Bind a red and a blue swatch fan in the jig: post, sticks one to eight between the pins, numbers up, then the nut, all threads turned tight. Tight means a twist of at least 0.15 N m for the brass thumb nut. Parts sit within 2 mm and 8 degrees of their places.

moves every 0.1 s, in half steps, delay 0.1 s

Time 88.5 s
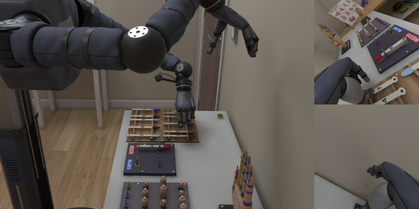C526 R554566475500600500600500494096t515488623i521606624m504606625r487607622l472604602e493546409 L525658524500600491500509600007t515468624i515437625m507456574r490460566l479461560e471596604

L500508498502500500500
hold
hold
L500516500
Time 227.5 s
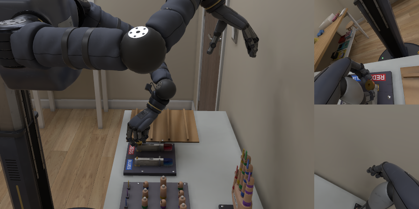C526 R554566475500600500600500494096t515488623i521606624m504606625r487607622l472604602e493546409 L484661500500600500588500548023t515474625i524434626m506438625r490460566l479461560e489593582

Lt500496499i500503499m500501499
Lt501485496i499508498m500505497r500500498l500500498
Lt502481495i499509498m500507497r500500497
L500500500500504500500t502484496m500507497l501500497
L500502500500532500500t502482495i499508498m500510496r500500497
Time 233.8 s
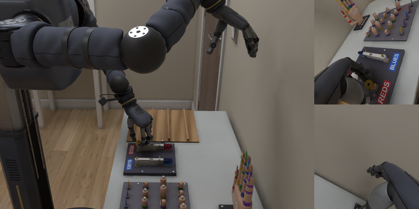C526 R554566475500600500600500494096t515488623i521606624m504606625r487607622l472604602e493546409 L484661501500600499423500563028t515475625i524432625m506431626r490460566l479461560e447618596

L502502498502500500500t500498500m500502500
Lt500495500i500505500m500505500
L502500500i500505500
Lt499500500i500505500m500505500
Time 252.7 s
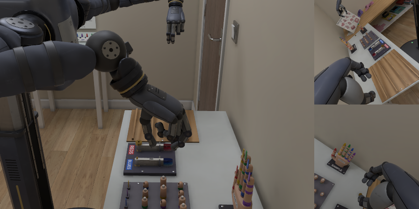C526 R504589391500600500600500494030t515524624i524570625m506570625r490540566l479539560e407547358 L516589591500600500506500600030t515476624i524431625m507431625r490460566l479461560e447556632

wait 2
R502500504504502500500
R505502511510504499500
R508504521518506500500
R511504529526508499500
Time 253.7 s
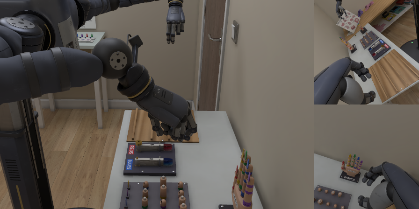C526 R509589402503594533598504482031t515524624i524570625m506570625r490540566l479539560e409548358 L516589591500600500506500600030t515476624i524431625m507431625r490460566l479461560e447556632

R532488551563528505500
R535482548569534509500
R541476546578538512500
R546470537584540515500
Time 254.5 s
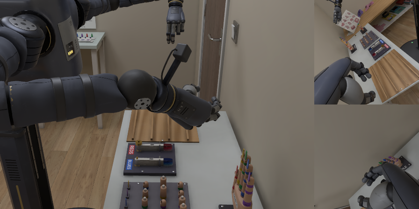C526 R530576420535509593571562467031t515524624i524570625m506570625r490540566l479539560e418552358 L516589591500600500506500600030t515476624i524431625m507431625r490460566l479461560e447556632

R569490452608558535500
R569506432611560536500
R563524417613562536500
R552542408612564534500
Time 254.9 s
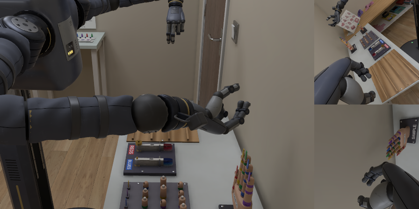C526 R547573406575460552543590508031t515524624i524570625m506570625r490540566l479539560e424556358 L516589591500600500506500600030t515476624i524431625m507431625r490460566l479461560e447556632

R542550401612564530500e517526504
R533534398609564520500
R525516401608562510500
R514518404607560504500
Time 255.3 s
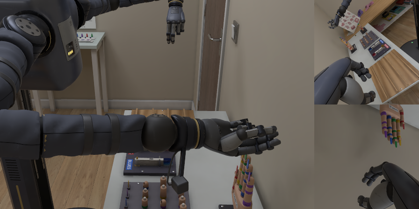C526 R557581381590465474544568559031t515524624i524570625m506570625r490540566l479539560e428562359 L516589590500600500506500600030t515476624i524431625m507431625r490460566l479461560e447556632

R504528411605560501500e515514504
R497538420602560497500e517510504
R490546429600562493500e517516506 Le498494502
R481552440598562491500e515518506
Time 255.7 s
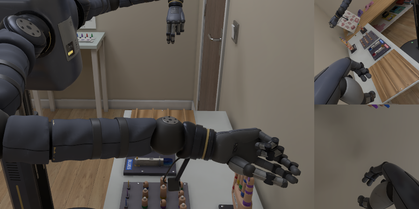C526 R556590360565508424575514565031t515524624i524570625m506570625r490540566l479539560e432565360 L516589590500600500506500600030t515476624i524431625m507431625r490460566l479461560e447556632

R477556450593562488500e515516506
R472556461587562487500e515516506
R471556473581562487500e513516507
R470556479573562488500e513514507
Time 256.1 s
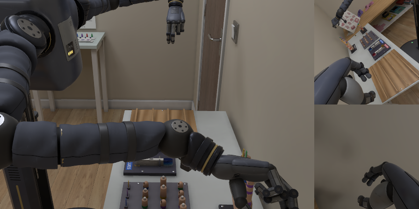C526 R549605350530560426595475518031t515524624i524570625m506570625r490540566l479539560e434569361 L516589591500600500506500600030t515476624i524431625m507431625r490460566l479461560e447555632

R468554485567562487500e513514507
R467548490561562487500
R467542495553558490500
R470538499547556491500
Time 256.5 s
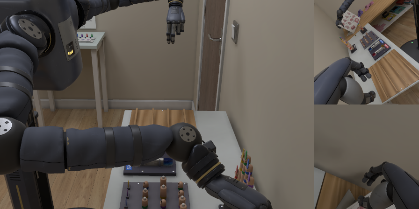C526 R541617348509589455587471459031t515524624i524570625m506570625r490540566l479539560e437572363 L517589591500600500506500600030t515476624i524431625m507431625r490460566l479461560e447555632

R470536503542554493500
R472532505536548496500e509508505
R474526505530544497500e506504503
R477522507524538497500
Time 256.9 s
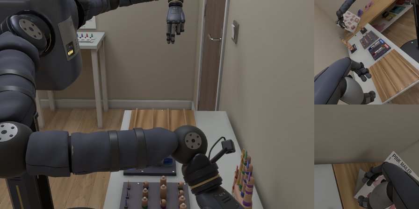C526 R535625350501599483562486423031t515524624i524570625m506570625r490540566l479539560e438575364 L517589591500600500506500600030t515476624i524431625m507431625r490460566l479461560e447555632

R481518508520532498500
R483514506516526498500
R486512503512522501500
R492508503508516501500
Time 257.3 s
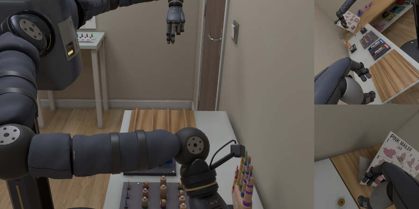C526 R530629352500600497542497409031t515524624i524570625m506570625r490540566l479539560e439577365 L516589591500600500506500600030t515476624i524431625m507431625r490460566l479461560e447555632

R496504502
R498500502500502500500
hold
hold
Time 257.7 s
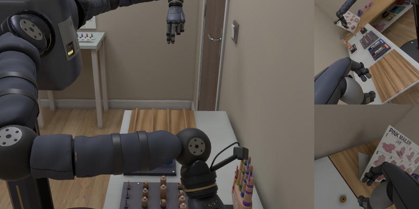C526 R530630352500600500536500407031t515524624i524570625m506570625r490540566l479539560e439578365 L516589591500600500506500600030t515476624i524431625m507431625r490460566l479461560e447555632

hold
R500524500
R500550500
R500574500
R500588498
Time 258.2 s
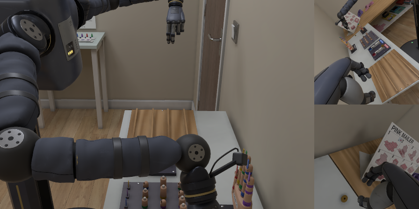C526 R530636352500600500537500407031t515524624i524570625m506570625r490540566l479539560e440580366 L516589591500600500506500600030t515476624i524431625m507431625r490460566l479461560e447555632

R498592500502500500500e508530515
R498584500e510526515
R500564500
R500544500
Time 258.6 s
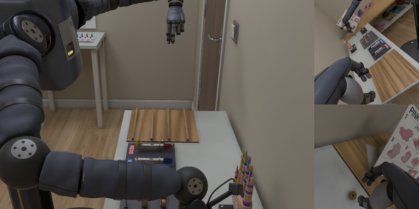C526 R529655352500600501537501407031t515524624i524570625m506570625r490540566l479539560e442586369 L517589590500600500506500600030t515476624i524431625m507431625r490460566l479461560e447555632

R500522500
hold
R500500500
hold
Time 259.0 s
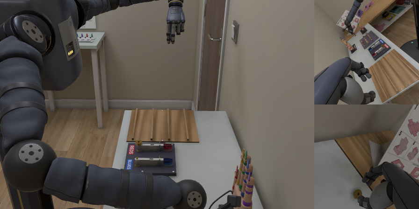C526 R530661352500600501537501407031t515524624i524570625m506570625r490540566l479539560e442589371 L516589591500600500506500600030t515476624i524431625m507431625r490460566l479461560e447555632

R498502500
R494518503
R492534505
R494534503
R498526500
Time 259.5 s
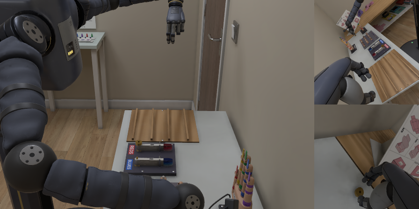C526 R529665353500600501537501407031t515524624i524570625m506570625r490540566l479539560e442591372 L516589591500600500506500600030t515476624i524431625m507431625r490460566l479461560e447555632

R500520500498500500500
R500514500t500505500i500495500m500496500
R500508500m500495500
Rt500505500i500494500m500495500
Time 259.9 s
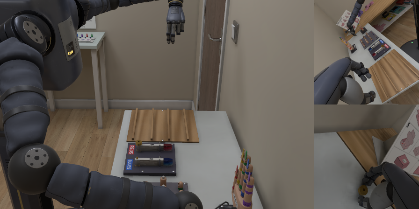C526 R528670353500600500537500407029t515525624i524569626m506569625r490540566l479539560e443593374 L517589591500600500506500600030t515476624i524431625m507431625r490460566l479461560e447555632

Rt500505500i500494500m500495500
Rm500495500
Rt500502499i500498499m500499499
Rt501506498i499497499m500499499r500500498l500500499
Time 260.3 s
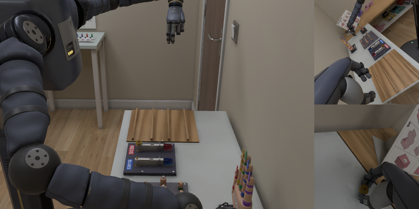C526 R528670353500600500537500407019t515529625i524563626m506563626r490540566l479539560e443593374 L516589591500600500506500600030t515476624i524431625m507431625r490460566l479461560e447555632

Rt501511497i499496498m500497498r500500497l501500497
R500498500i499495498
R500490500t501511497i499493498m499495498r500500497l501501497
R500478502500498500500r500500497l501500497
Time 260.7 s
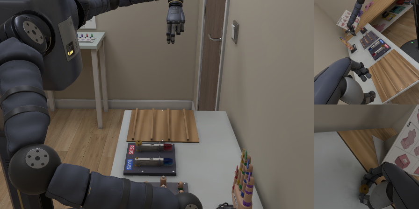C526 R528670353500600500537500407018t515531624i524564625m507563625r490540564l479539557e443593374 L517589590500600500506500600030t515476624i524431625m507431625r490460566l479461560e447555632

R497456508500484500500r500500497
R494436517500468500500r500500497l500500498
R486430538502452500500
R476438561502442500500r500501497l500501498
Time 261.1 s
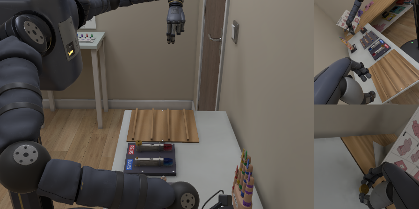C526 R528661355500600499548499412017t515531624i524563625m506562625r490540560l479539554e439588369 L517589590500600500506500600030t515476624i524431625m507431625r490460566l479461560e447555632

R470458580500438500500
R468474590500438500500
R468488592502438502500r499501498l500501499
R468496592502438502500
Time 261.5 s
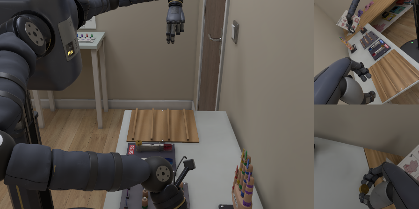C526 R522651371500600499582499442017t515531624i524563625m506562625r490541558l479540552e428577362 L516589591500600500506500600030t515476624i524431625m507431625r490460566l479461560e447555632

R466500592502438500500
R466500594502438500500r500502499l500501499
R468500592502438500500
R468500592500438500500
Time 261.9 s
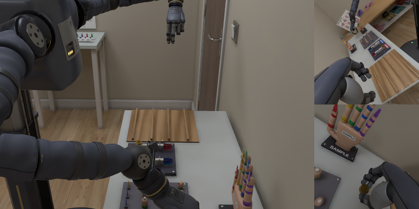C526 R515650392500600500599500486017t515531624i524563625m506562625r490542556l478541551e424571360 L516589590500600500506500600030t515476624i524431625m507431625r490460566l479461560e447555632

R468500592500438500500e508494499
R468500594502438502500
R468500592502438502500
R468500592502438500500
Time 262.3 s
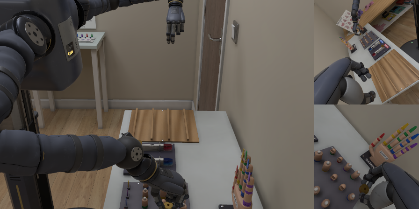C526 R507650412500600499594500533017t515531624i524563625m506562625r490543556l478542551e425571360 L516589591500600500506500600030t515476624i524431625m507431625r490460566l479461560e447555632

R468500592500438500500
R468500592500438500500
R468500594500436500500
R468500592500438500500
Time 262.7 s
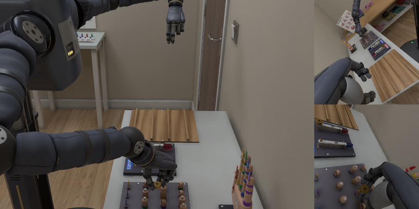C526 R500650433500600500569500573017t515531624i524563625m506562625r490543556l478542551e431575362 L516589590500600500506500600030t515476624i524431625m507431625r490460566l479461560e447555632

R468500592502438500500
R466500592502438500500
R466500592500438500500
R468500592500438500500e572536551
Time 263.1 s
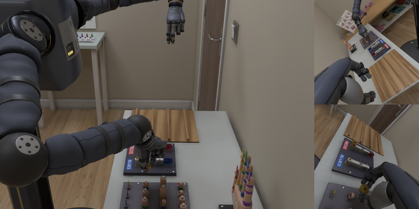C526 R493650453500600500527500596017t515531624i524563625m506562625r490543556l478542551e442584368 L516589590500600500506500600030t515476624i524431625m507431625r490460566l479461560e447555632

R471504588500442500500
R474506577500448500500t500510497i498492498m501496499
R478510559500464500500
R484510540500480502500
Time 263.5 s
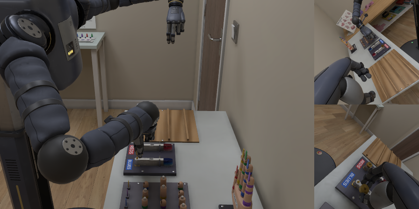C526 R486651473500600500483500599017t515531624i524563625m506562625r490543556l478542551e457592380 L517589591500600500506500600030t515476624i524431625m507431625r490460566l479461560e447555632

R492506519500490500500
hold
R500500500
hold
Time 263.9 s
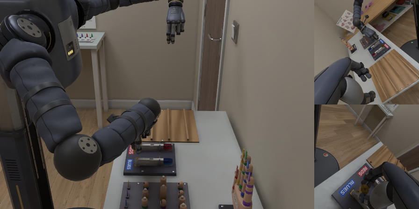C526 R484653478500600500473501596017t514531624i523563626m507562625r490543556l478542551e460595385 L516589591500600500506500600030t515476624i524431625m507431625r490460566l479461560e447555632

R500502500
R500516500502502502500
R500528502
R500526502t502511497
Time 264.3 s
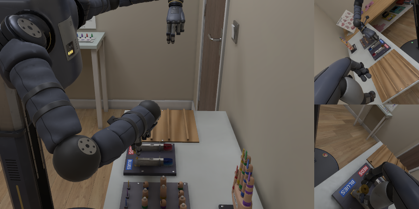C526 R484655478499600500474499597017t514531624i523563626m507562625r490543556l478542551e460595385 L516589591500600500506500600030t515476624i524431625m507431625r490460566l479461560e447555632

R500520500
R500514500
R500510500
R500508500
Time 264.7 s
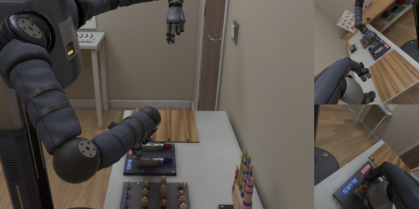C526 R484659478499600501474499597017t514531624i523563626m507562625r490543556l478542551e459597386 L516589591500600500506500600030t515476624i524431625m507431625r490460566l479461560e447555632

R498508500
hold
R500504500
hold
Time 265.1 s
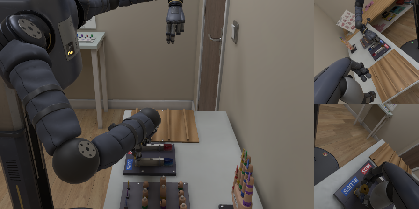C526 R484660478500600501474499597017t514530624i523563626m507562625r490543556l478542551e459598386 L516589590500600500506500600030t515476624i524431625m507431625r490460566l479461560e447555632

hold
R498504498498542500500t503513497
R498504500498582500500t503514496i499492497e431528475
R498504498500596500500e410548486
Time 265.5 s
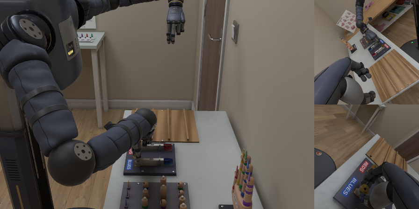C526 R484660478500600500495500600017t514531624i523563625m507562625r490543556l478542551e457598385 L517589591500600500506500600030t515476624i524431625m507431625r490460566l479461560e447555632

R498504498500600500500
R498504500500602500500t504514496
R498504500500604498500
R498504500500604498500
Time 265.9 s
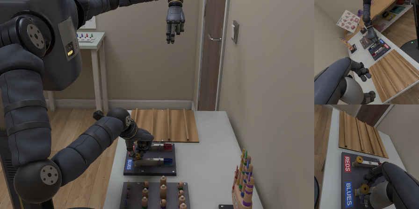C526 R484661478499600500564500577017t514531624i524562625m507562625r490543556l478542551e438609385 L516589590500600500506500600030t515476624i524431625m507431625r490460566l479461560e447555632

R500504500498604500500t504512497i499493498
R500504500498586500500t502505499i499497499m500498499
R498502500498560500500t500499500i500501500m500501500
R500502500498498500500t500498500i500502500m500502500
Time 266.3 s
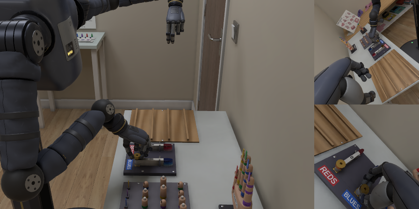C526 R484660478500600501598500520017t514530624i524563625m507562625r490543556l478542551e421625402 L516589591500600500506500600030t515476624i524431625m507431625r490460566l479461560e447555632

R500502500500432500500t500497500i500503500m500503500
R500500496500398500500t500497500i500503500m500503500e575426397
R500498496502390500500m500503500
R502496498502394500500m500502500
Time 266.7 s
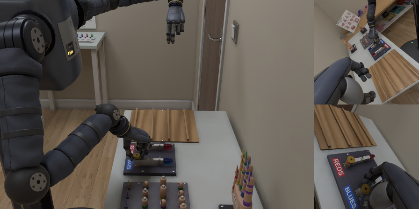C526 R484661478500600499576501565024t514527624i524566625m507566625r490543556l478542551e428618393 L516589590500600500506500600030t515476624i524431625m507431625r490460566l479461560e447555632

R502494500502398500500t501499500i500501500r500499502l500499501
R502496500502400500500m500501500r500498506l501498505
R502496498502402502500r500499505l500498504
R502496500502398502500r500499503l501499506e579472526
